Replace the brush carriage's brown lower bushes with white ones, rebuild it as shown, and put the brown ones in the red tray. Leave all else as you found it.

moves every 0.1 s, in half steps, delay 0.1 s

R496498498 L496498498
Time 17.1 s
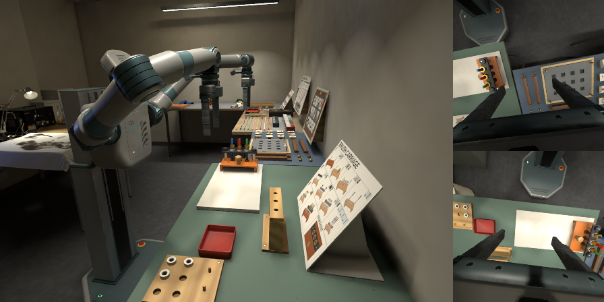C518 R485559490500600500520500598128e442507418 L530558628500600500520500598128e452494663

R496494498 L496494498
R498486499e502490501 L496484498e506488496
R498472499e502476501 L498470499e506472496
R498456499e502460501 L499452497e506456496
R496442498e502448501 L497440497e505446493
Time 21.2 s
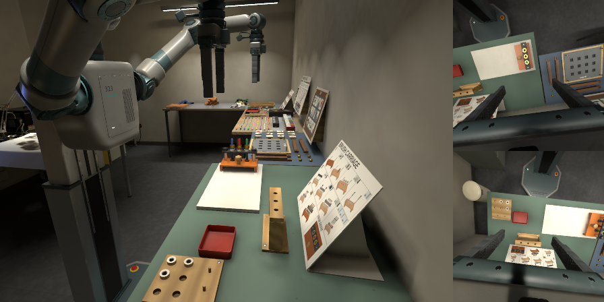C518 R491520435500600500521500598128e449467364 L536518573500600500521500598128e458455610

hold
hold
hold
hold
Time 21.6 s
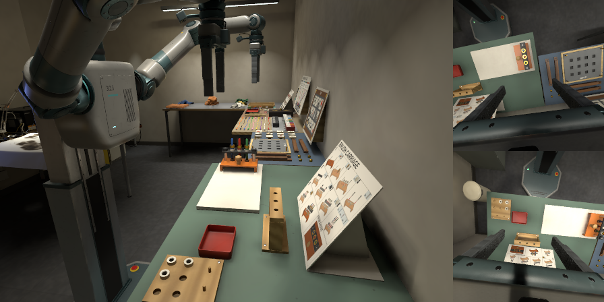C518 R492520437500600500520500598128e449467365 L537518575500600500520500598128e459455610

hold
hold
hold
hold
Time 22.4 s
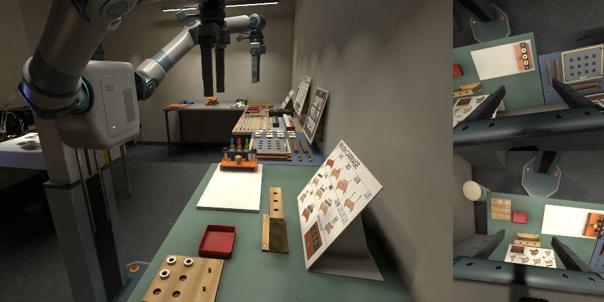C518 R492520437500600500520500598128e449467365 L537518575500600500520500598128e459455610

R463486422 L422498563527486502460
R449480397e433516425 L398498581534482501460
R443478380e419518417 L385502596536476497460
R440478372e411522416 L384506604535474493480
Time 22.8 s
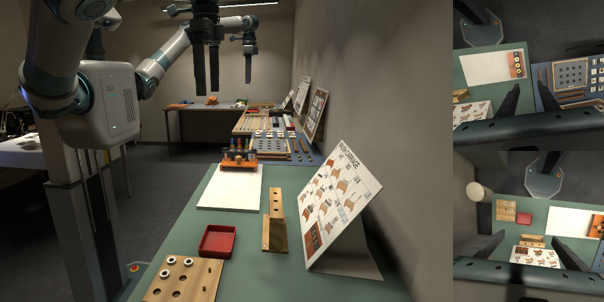C518 R487518425500600500520500598128e443469357 L525518584499599514513487598035e452453614

R439478369e407522421 L388514610531472489500
R442478371e398512428 L398522612525474482500
R444480378e400510438 L411528606517476474500
R446480388e405510446 L425534599510478470500e405610600
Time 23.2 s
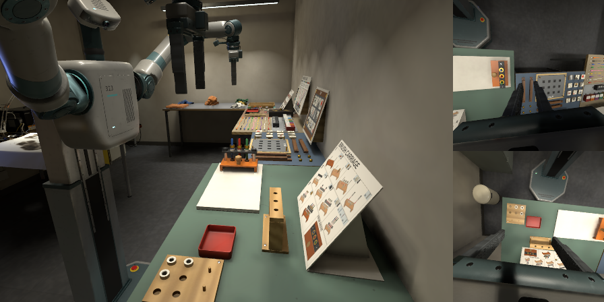C518 R479515407500600500521499598128e428472343 L510520599502596528499472596028e436456625

R453484403e419506461 L440532584506482470500e425634595
R466488426e436500472 L458530565502486473500e448632574
R475490445 L474524548501490477500e458608554
R481492456 L482522538500492478500e461582538
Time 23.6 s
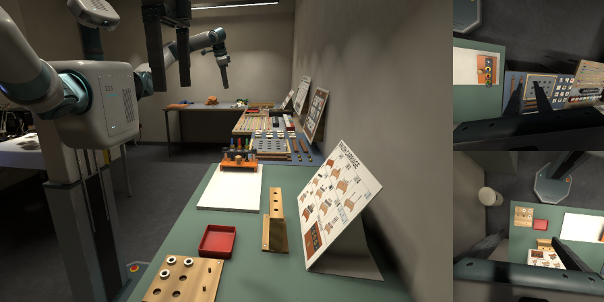C518 R471512390500600500521500598128e413473336 L499526614516593532483470594028e422475641

R482494460 L484518534499494480500e452560528
R482494465 L484518534498494480500e438536520
R482494469e475500492 L484518534496496477500e417510512
R485494474e476492497 L485522537493496474500e399486504
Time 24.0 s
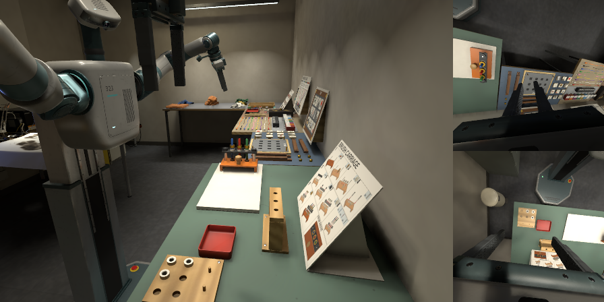C518 R469511384500600500520500598128e408474333 L497529620525591532477474594028e414487646

R488494478e477490497 L486524540492496471500e385476496
R491496485e486492498 L488530545489496463500e371488493
L492534551485496457500e361504491
L494538552482496454500
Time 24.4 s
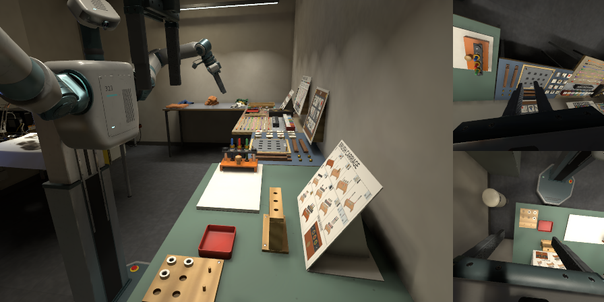C518 R467511381500600500521500598128e404473332 L496533626540587529471482594028e397484646

L497538550481498451500
L499534545480498453500
L501532539481500456500
L504528534482500460500
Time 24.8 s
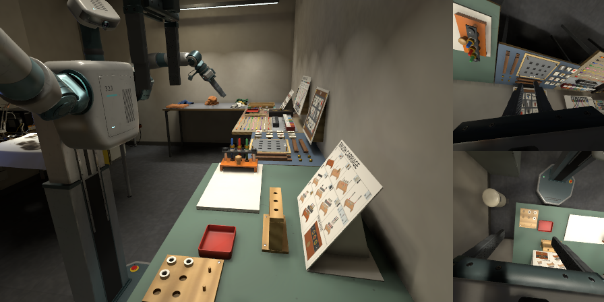C518 R467510381500600500521500598128e404473332 L496540634561576522467499594028e375488644

L505528530484500461500
L507530531482498460500
L509536532479498457500
L512542529475496455500
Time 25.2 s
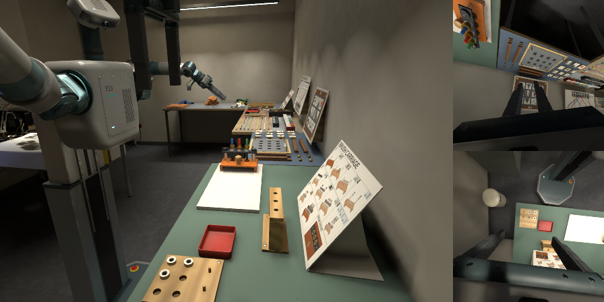C518 R467511380500600500521500598128e404473333 L497545640576563515468516594028e363497642

L518552520472496456500e463624496
L526568504470492462500
L536582480468492472500
L547592443469492492500
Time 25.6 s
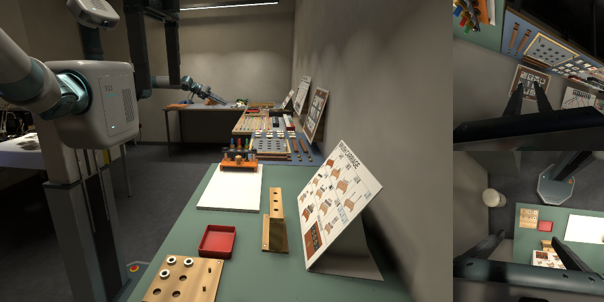C518 R467510381500600500521500598128e404472333 L500553643588546510472536589028e356515641

L554590416471492512500
L553582396476494531500
L548570388483496543500e639494541
L542560387489500549500e654468541
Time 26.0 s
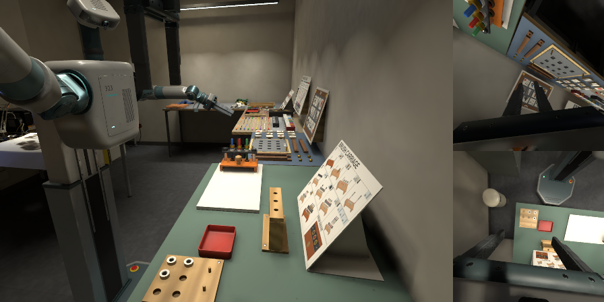C518 R467510381500600500521500598128e404472333 L509568631585552505466548581028e366531644

L534552389492502551500e666458533
L530546394496502552500e676452524
L528540395498502553500e680458513
L526536398498502553500
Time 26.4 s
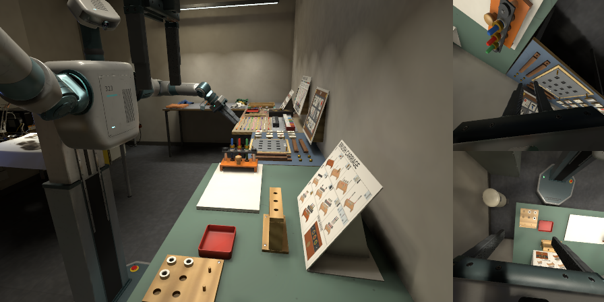C518 R467511381500600500521500598128e404473333 L515576615571570502455542579028e390526650

L524532399498504553500
L521528401500504554500
L520524402500504554500
L518522402500504552500
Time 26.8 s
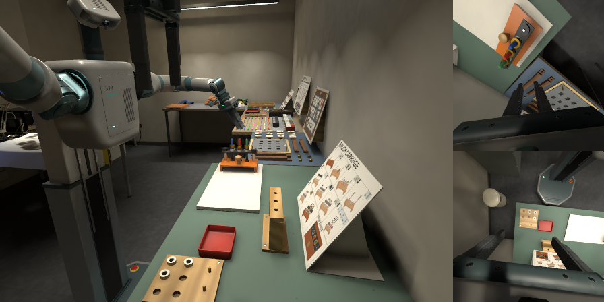C518 R468511381500600500521500598128e404472332 L519582600548588500446529579028e418519650

L520520404500504552500
L517518405500504552500
L516514412502504548500
L513510425502504542500
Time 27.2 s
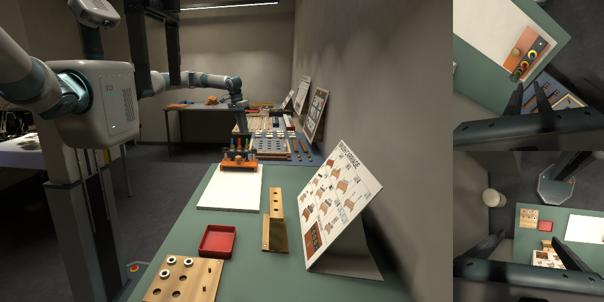C518 R467511381500600500521500598128e404472332 L523586583517598499442511580028e445514642

L507508445502502531500
L503504467
hold
L498498495499500502500
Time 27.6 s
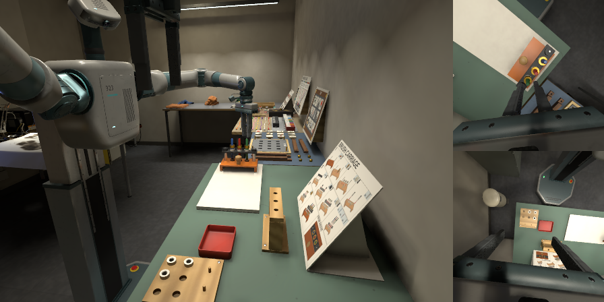C518 R468511380500600500521500598128e404472332 L525587575501600501442500581028e462512632

hold
hold
hold
hold
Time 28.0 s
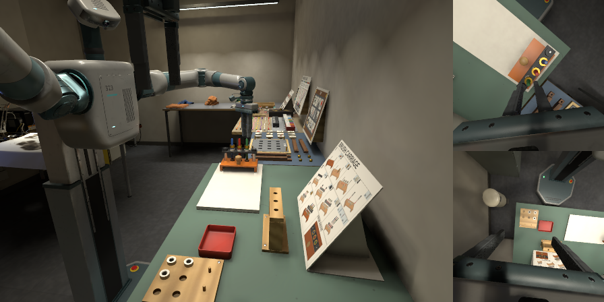C518 R467510381500600500521500598128e404472332 L525587574500600500442500581028e463512632

hold
R496498500 L496496500
hold
hold
R496498498
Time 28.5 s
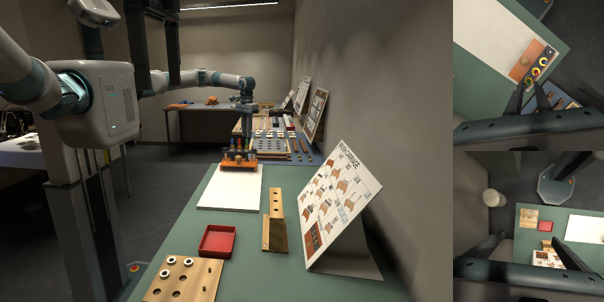C518 R467510381500600500521500598128e404472332 L525587574500600500442500581028e462512632

R496498498
hold
L497498501
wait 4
L500514500
L500530500
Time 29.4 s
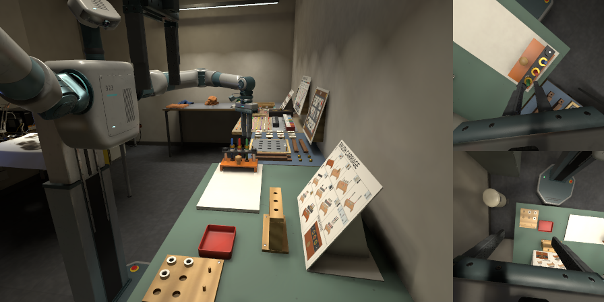C518 R467510380500600500521500598128e403472332 L525587574500600500442500581028e462512632

L500548500
L500554500
L500550500
L497540501
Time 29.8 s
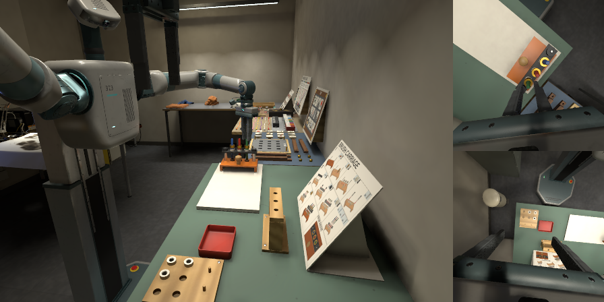C518 R467510380500600500521500598128e403472332 L525593574500600500442500581028e463514632

L498524499
hold
hold
hold
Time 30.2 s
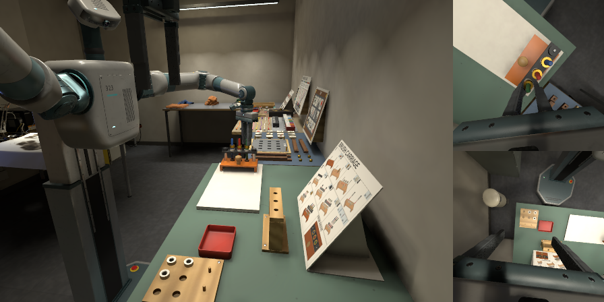C518 R467510380500600500521500598128e403472332 L525599574500600500442500581028e463515631

L498498499500500500472
hold
hold
hold
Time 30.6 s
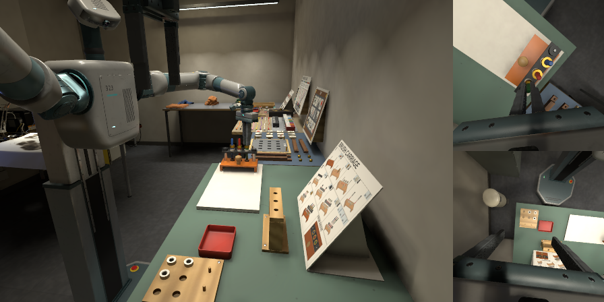C518 R467510380500600500521500598128e403472332 L525599574500600500442500581011e463515631

hold
hold
L497474501e501486498
L497446501
L498404499
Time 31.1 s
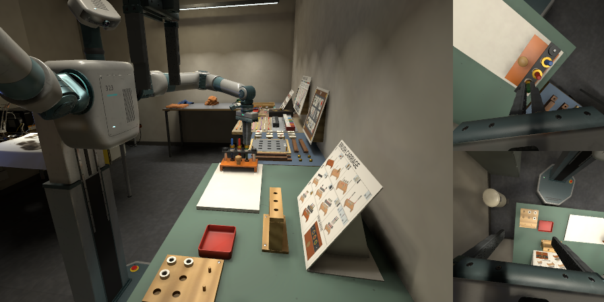C518 R467510380500600500521500598128e403472332 L525598574500600500442500581011e463515631

L498376499
L498356499
L497354497e502456494
L498368480e515456484
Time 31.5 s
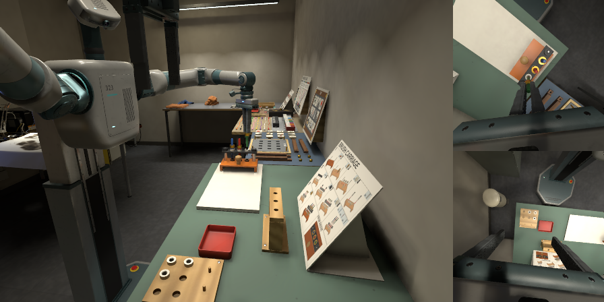C518 R467510380500600500521500598128e403472332 L525579574501600500442500581011e462510632

L499392454e532452470
L502426416
L504458385
L505480361
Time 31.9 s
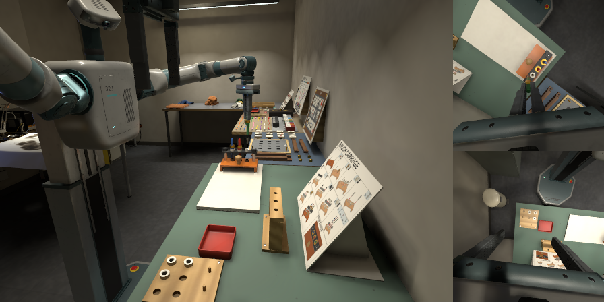C518 R467510381500600500521500598128e403473332 L526563567500600500442500581011e465503629

L505492351
L504496346
L504498346e583476398
L504498346e579474392
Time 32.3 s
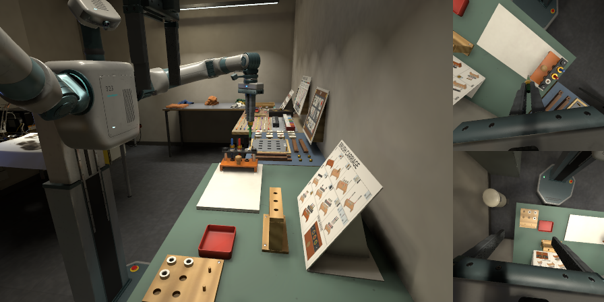C518 R467510380500600500521500598128e404473332 L527561544500600501442499581011e479499616

L503498348
L504498346
L504498346
L504498346
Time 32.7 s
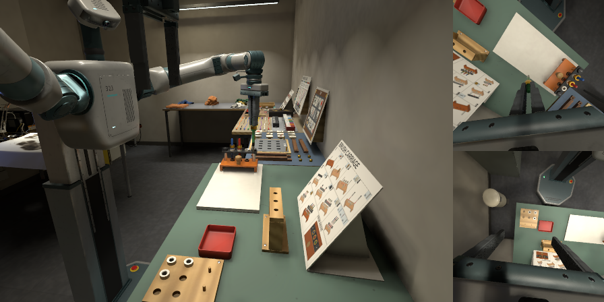C518 R467510380500600500521500598128e403472332 L529561520500600501442499581011e491495599

L504498346e553486364
L503498348
L505498349
L505498349
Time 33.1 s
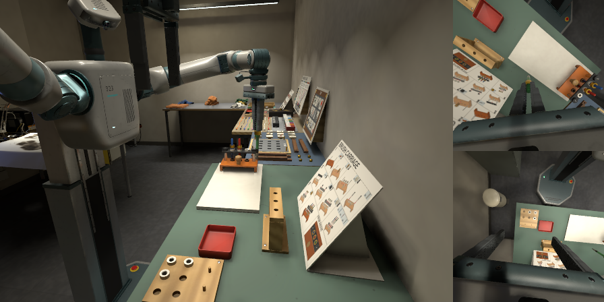C518 R467510380500600500521500598128e403473332 L530561495500600501442499581011e500493578

L505498349
L503498348e518502350
L505498349e510504349
L505498349e501504345
